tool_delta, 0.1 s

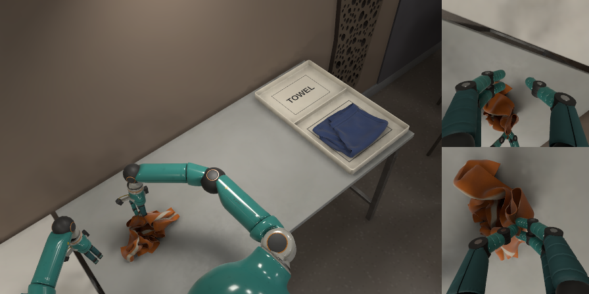R -429 1476 891, -8 99 -12, -58 5 82, 0, tips 0 -4 142, 12 8 145, -12 6 145. L -587 1454 709, 8 100 6, -81 3 59, 33, tips 0 25 145, 12 -25 147, -12 -25 147. Base. Camera 2367, -6 77 63, 100 7 0

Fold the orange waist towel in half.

R495498483498507499500t500518490i500483491m500484492 L500500501500500500499t500500500i500500500m500500500 B500500500
